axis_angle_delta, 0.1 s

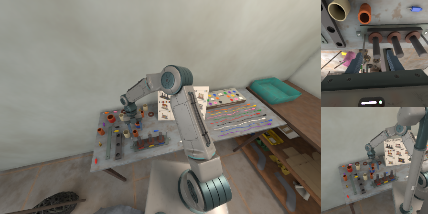R 347 359 161, -38 -16 -91, 39 -92 0, 59. Base. Head 6 49. Camera 1 159 810, 66 7 -75, 10 -99 0

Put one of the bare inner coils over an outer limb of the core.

position: 1.1 1.0 -2.0; rotation: 0.30 -0.62 0.72 10.5
base: 0.0 0.0 0.0
head: 0.1 0.0
